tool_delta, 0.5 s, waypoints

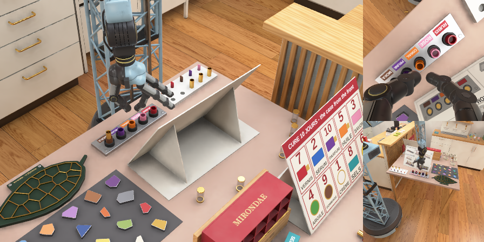R -139 1020 1180, 6 100 0, 100 -6 7, 8, tips 0 -16 176, 30 124 157, 0 15 178, -30 125 157. Base. Camera 1982, 1 68 74, 100 -2 0

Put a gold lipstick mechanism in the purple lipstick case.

R535536500500500500521t500489500i500501500m500511500r500500500
